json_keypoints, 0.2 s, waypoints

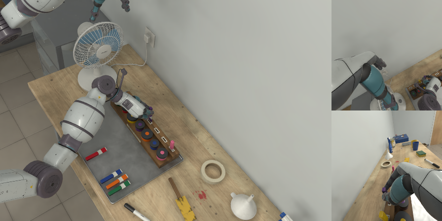R 895 -109 142, 70 -4 -72, -7 -100 -2, 3, tips 21 40 153, 24 72 155, 9 56 82. L 817 92 581, 0 0 -100, -100 0 0, 119, tips 21 14 152, 30 -130 154, 6 -130 154. Base. Camera 283 -814 1371, 44 43 -79, 79 -60 12
{"right": {"points": [812.0, -104.6, 227.7, 896.3, -97.5, 141.9, 894.7, -120.4, 141.5], "thumb": [20.7, 40.2, 153.4], "index": [24.4, 71.8, 155.5], "middle": [9.0, 55.6, 82.1]}, "left": {"points": [817.3, 92.3, 700.7, 747.3, 92.1, 581.0, 886.3, 91.9, 580.4], "thumb": [21.4, 13.5, 151.9], "index": [29.9, -129.6, 153.6], "middle": [5.8, -130.1, 154.5]}, "base": [0.0, 0.0, 0.000]}

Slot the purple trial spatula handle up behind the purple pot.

{"right": {"points": [811.8, -104.5, 224.2, 896.0, -98.8, 138.3, 894.6, -118.7, 137.9], "thumb": [21.8, 47.6, 151.7], "index": [25.2, 64.4, 153.3], "middle": [9.1, 55.6, 81.7]}, "left": {"points": [817.2, 92.0, 700.9, 747.1, 91.8, 581.2, 886.1, 91.6, 580.6]}}
